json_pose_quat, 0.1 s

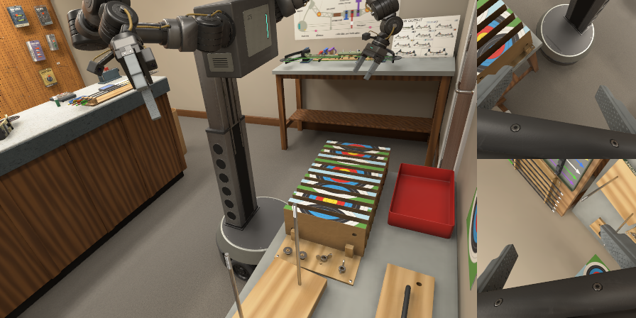R 277 -766 608, 62 -42 -66, -46 48 -74, 110. L 500 216 374, -44 -30 -85, -57 82 0, 110. Base. Camera 761 -1162 785, -51 70 -50, 85 51 -14
{"right": {"position": [0.277, -0.766, 0.608], "rotation": [0.217, -0.370, 0.833, -0.350], "gripper": 0.110}, "left": {"position": [0.500, 0.216, 0.374], "rotation": [0.265, 0.285, -0.918, 0.083], "gripper": 0.110}, "base": [0.000, 0.000, 0.000]}

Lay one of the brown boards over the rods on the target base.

{"right": {"position": [0.269, -0.769, 0.596], "rotation": [0.229, -0.395, 0.816, -0.354]}}
